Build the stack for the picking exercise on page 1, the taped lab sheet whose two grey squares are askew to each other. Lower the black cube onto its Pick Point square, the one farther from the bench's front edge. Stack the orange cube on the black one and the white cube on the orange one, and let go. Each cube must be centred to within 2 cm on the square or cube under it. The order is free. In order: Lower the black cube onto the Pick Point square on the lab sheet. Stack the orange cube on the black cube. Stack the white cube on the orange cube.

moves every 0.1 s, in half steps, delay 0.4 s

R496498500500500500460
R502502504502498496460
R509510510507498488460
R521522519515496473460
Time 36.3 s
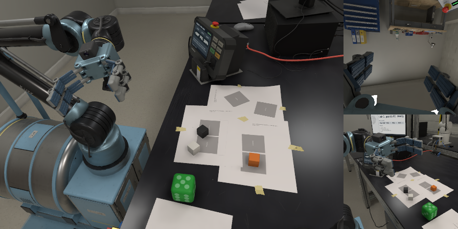C544 R447576335500507400598480499120

R534536530524494457477
R547548546533494442500
R555558559541496436500
R562564567546500433500
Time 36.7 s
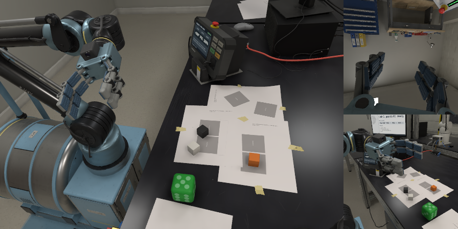C544 R449578337502510401597474499073

R562566571551506435500
R562566577553510439500
R564566581553516441500
R566568581555522445500
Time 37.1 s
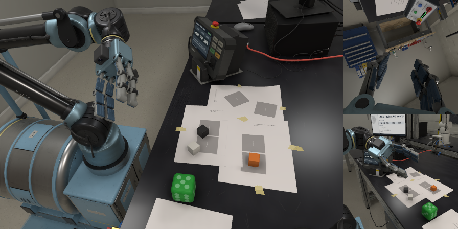C544 R458587345512527405582443493062

R567568583557526449500
R564570581559532451500
R564570581562540453500
R562572575562546457500
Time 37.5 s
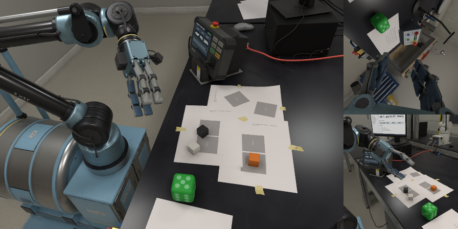C544 R473603362524553419543419459062

R560574569562552461500
R555578559562560467500
R551580551563568471500
R542576542557568477500
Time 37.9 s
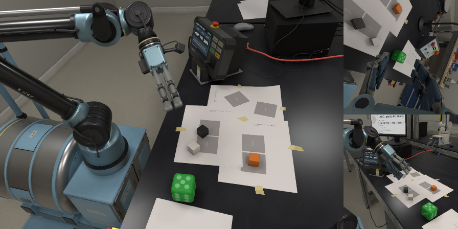C544 R487618378528574438501436423062

R536568532551564483500
R525552523540552490500
R515534513526536495500
R504516508514518497500
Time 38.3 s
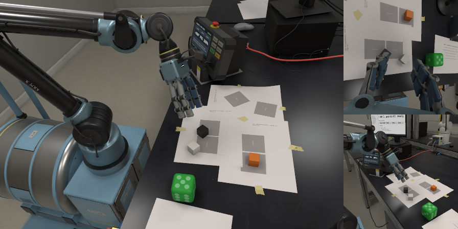C544 R498635390525589461452476416062

hold
R498498502
hold
R498498500500500500500
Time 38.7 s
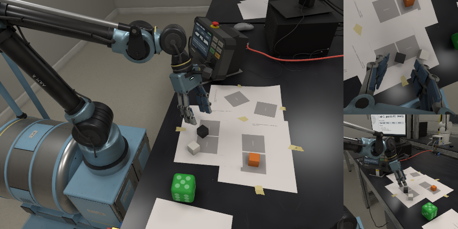C544 R503645394521594475427498432062

R498498500
hold
R496496502
hold
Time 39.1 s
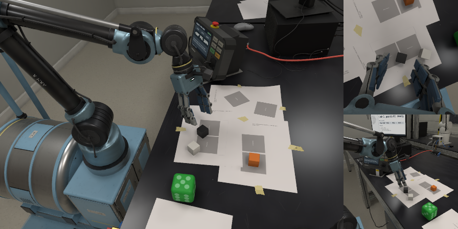C544 R504645394521595477425500434062

hold
R498496500
hold
R498502500
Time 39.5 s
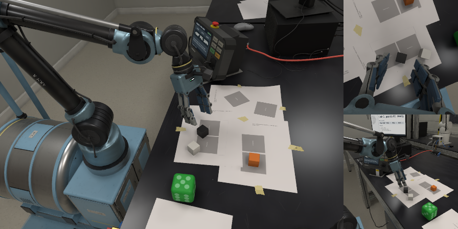C544 R503645394521595477425500434062

R502518496500504500500
R506538492500508500500
R509552489500508500500
R511554489500506500500
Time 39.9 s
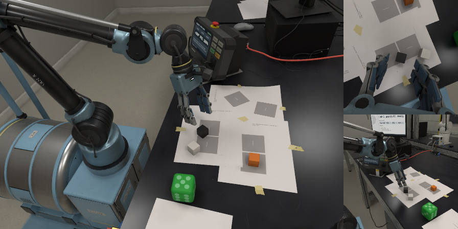C544 R503645394521595477425500434062

R507542490
R504526492
R500510498
hold
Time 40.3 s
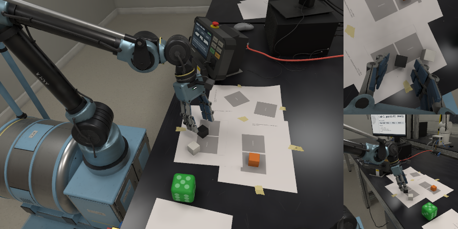C544 R505654392520595476422500438062

hold
R498496500500500500460
R498498500500500500460
R498498500500500500460
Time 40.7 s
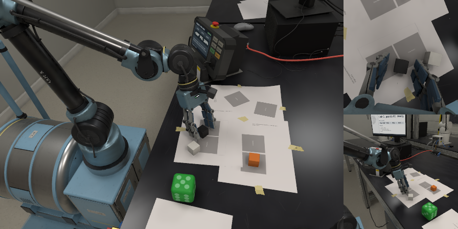C544 R506659391519595476421500438062

R498498500500500500460
hold
hold
hold
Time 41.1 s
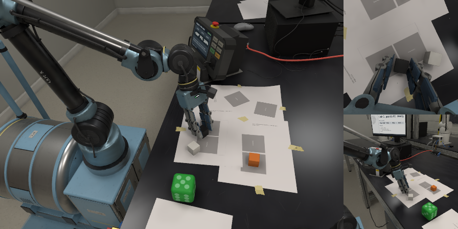C544 R506659391519595476421500438030

hold
R498478502
R504458504
R525442513500492500500
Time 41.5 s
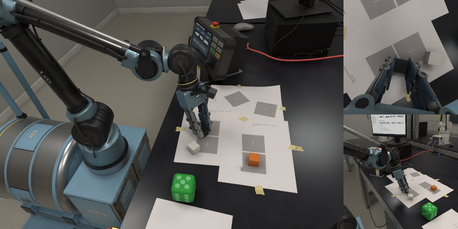C544 R506659391519595476421500438029

R553440523500484500500
R580454534500476500500
R596476541500470500500
R602494543500468498500
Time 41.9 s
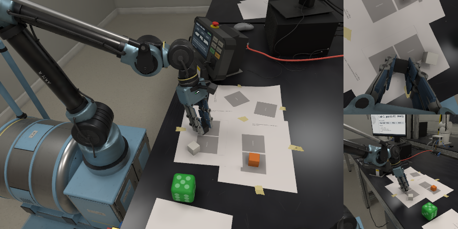C544 R506656391519595476421500438029

R603500545500468498500
R605504544500466498500
R605504544502466498500
R603506545502466498500
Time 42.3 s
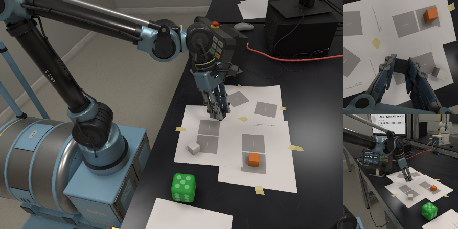C544 R524647398522595479434499425029

R600508543502468498500
R592512539500470500500
R578514534500474500500
R553516523500480498500
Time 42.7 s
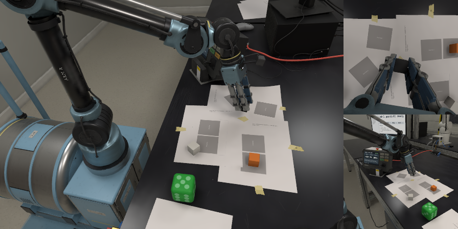C544 R546648407527595485454500411029

R529516512502488498500
R510508505502494498500
hold
hold
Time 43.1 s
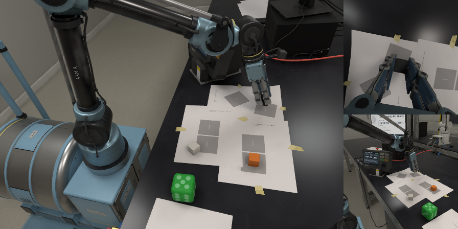C544 R565650415529595491472499404029

R498510500
R496522498
R496528498
R496524498
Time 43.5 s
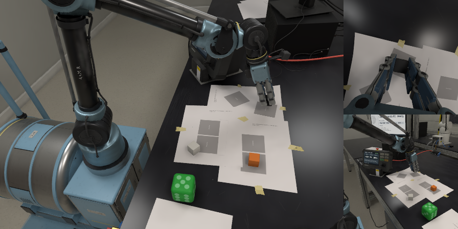C544 R568652416530595493476500403029

R498518500498498500500
R498512500498498500526
R498504502500500500500
hold
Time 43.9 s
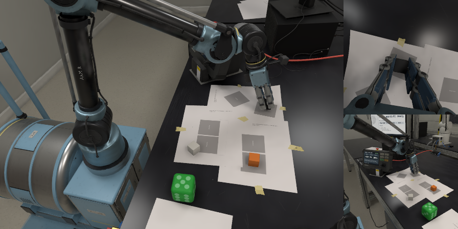C544 R567657415530595493476500403029

hold
R498498500
hold
hold
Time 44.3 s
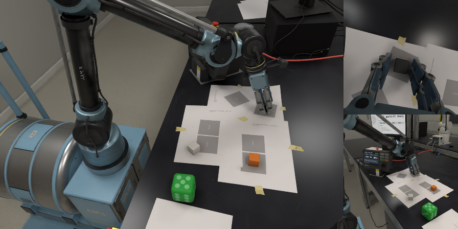C544 R567660416530595493477500403055

hold
R496478500
R492454500
R479428489
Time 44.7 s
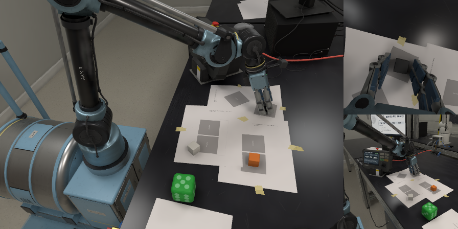C544 R567660415530595493477500403055

R468416472500500500506
R455428440500502498500
R449450417
R445474401498502496500
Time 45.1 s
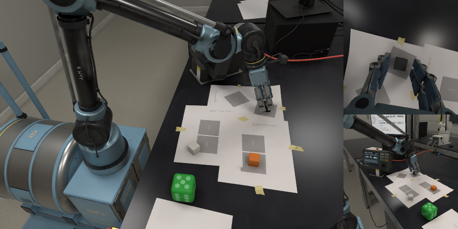C544 R566654415530595493477500403055

R444488395498502496500
R444496393
R444496395498502498500
R444498393498504498500
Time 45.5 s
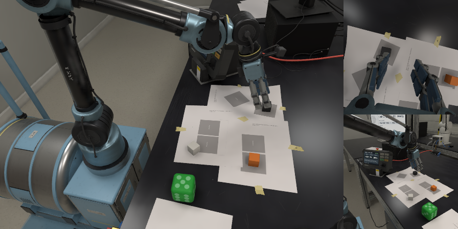C544 R557641402531595493476500403061

R446502395
R453510402498502498500
R461514414
R477518439498502498500
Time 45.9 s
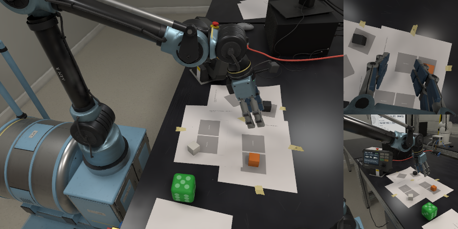C544 R546641380533594492475501403061

R490520464
R497514486
hold
hold
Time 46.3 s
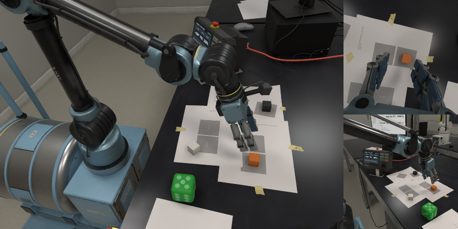C544 R537643361534594492474501403061

R506514500498502500500
R512534497
R518552495498502500500
R518554495
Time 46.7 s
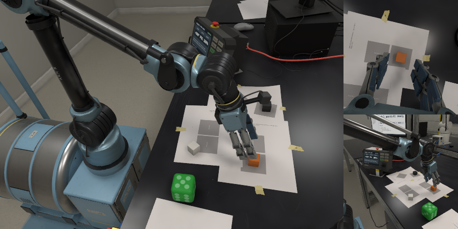C544 R537646358534593491474500404061

R514542495
R508526498
R502510500
hold
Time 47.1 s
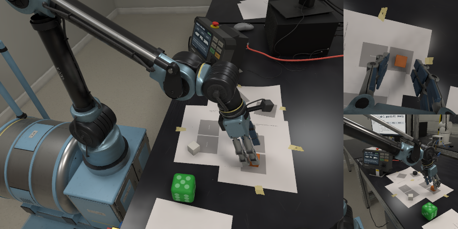C544 R540654358534593489472499404061

hold
R498496500500500500460
R498498500500500500460
R498498500500500500460
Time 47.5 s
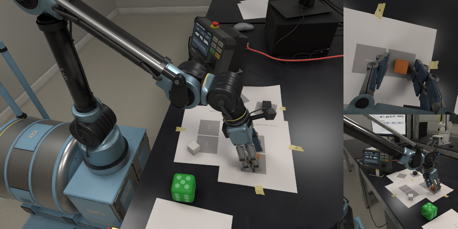C544 R542659357534593489472499404061

R498498500500500500460
R498496500500500500490
R498496500500500500490
R498496500500500500490
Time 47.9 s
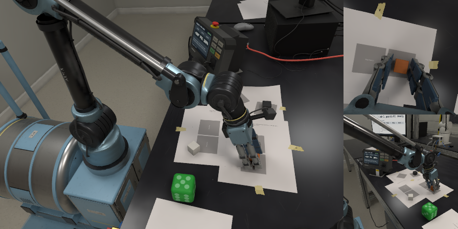C544 R542659357534593489472499404032

hold
hold
hold
hold
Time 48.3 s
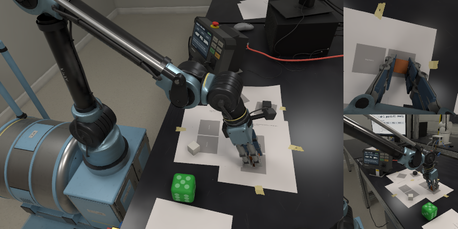C544 R541659357534593489472499404029

R498480500
R500458504
R507432520
R516420539
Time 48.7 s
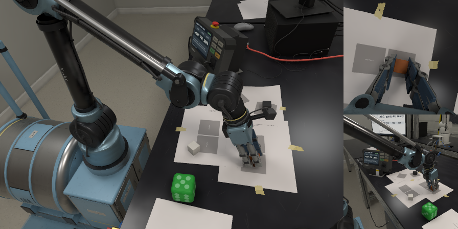C544 R541659357534594489472499404029

R526430567
R537452588500498498500
R544474602
R546488606502498498500
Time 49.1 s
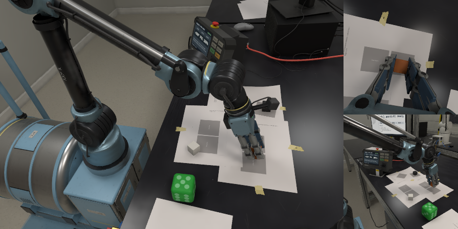C544 R543650360533594489472499404029

R546496608
R546498608502496498500
R546500610
R546504608
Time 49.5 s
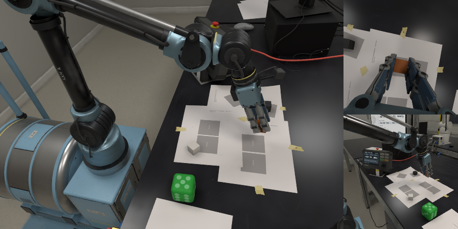C544 R551641378534593489473498404029

R541508598
R534510582502498500500
R523512559
R514514535
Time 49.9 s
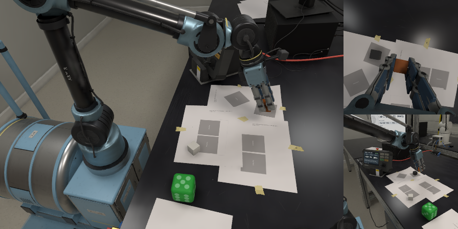C544 R559641397534593490474499403029

R505510516
hold
hold
hold
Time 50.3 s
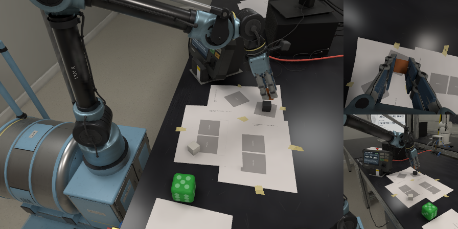C544 R567644414534593490475499403029

R496510500500498500500
R496520500
R496526502
R496524502502500500500
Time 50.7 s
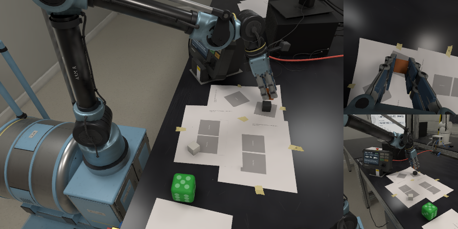C544 R568645415535593491475500403029

R498520502
R500512500500500500526
hold
hold
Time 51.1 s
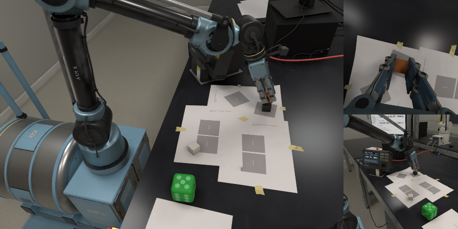C544 R567650416535593491476500403029

hold
hold
hold
R494482502
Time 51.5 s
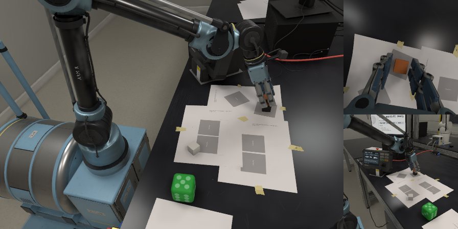C544 R567652415535593491476500403055

R488464501
R472444496
R455434484500504500506
R430446470502512500500
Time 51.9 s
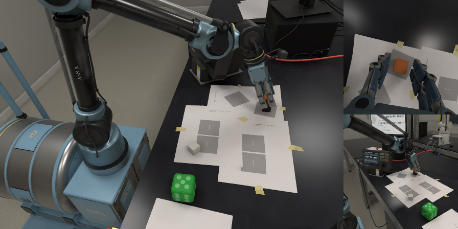C544 R567652415535593491476500403055

R414470459502520500500
R403488451500524502500
R403496449500526502500
R403500449500526502500
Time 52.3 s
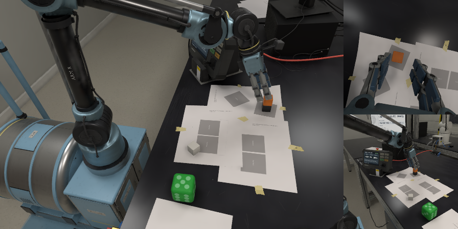C544 R561641413534594491474500403060

R403500447500526502500
R403502449500526502500
R403502447500526504500
R403502449500526504500
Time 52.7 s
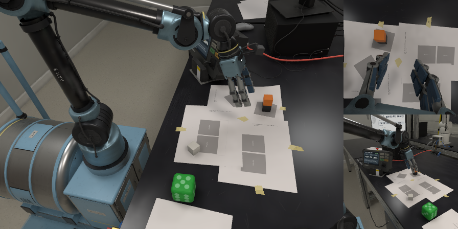C544 R541639404532594487458501409061

R403502447500526502500
R403504447498526502500
R405508447498526504500
R417514452500524504500
